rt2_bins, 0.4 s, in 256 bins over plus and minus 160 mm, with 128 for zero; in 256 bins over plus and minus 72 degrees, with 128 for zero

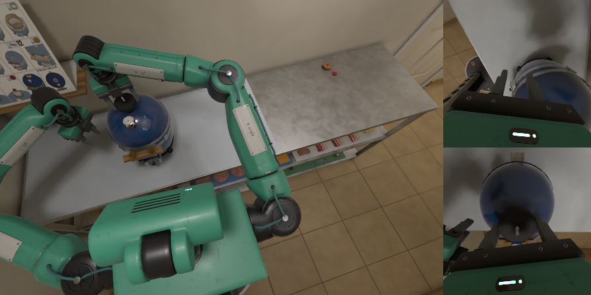R 587 125 329, 0 0 -100, 20 -98 0, 73. L 528 285 251, -1 1 -100, 88 -47 -1, 40. Base. Camera 44 -85 940, 40 -11 -91, -28 -96 -1

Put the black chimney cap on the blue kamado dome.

0 128 128 121 128 128 128 108 128 128 128 128 128 128 162 128 128 128
